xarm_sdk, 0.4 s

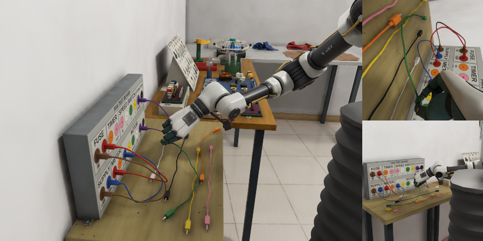R 449 -501 64, 47 -57 -68, 74 67 -5, 1, tips 15 35 124, 16 57 126, 7 45 63, -10 43 56, -22 42 51. Base. Camera 752 303 532, -37 -83 -42, -91 41 0
arm.set_servo_cartesian([448.6, -501.1, 64.1, -175.9, 47.2, 134.8])
arm.set_gripper_position(11)
arm.move_thumb(15.3, 34.7, 124.2)
arm.move_index(15.9, 56.9, 125.5)
arm.move_middle(6.7, 45.2, 63.0)
arm.move_ring(-10.0, 42.7, 56.1)
arm.move_little(-22.1, 42.1, 51.2)
base.move(0.0, 0.0, 0.0)

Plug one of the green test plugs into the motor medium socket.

arm.set_servo_cartesian([478.4, -529.7, 57.1, -177.9, 48.5, 144.5])
arm.set_gripper_position(0)
arm.move_thumb(16.3, 41.7, 122.1)
arm.move_index(16.9, 49.9, 123.5)
arm.move_ring(-10.1, 42.6, 56.7)
arm.move_little(-21.7, 42.1, 51.2)
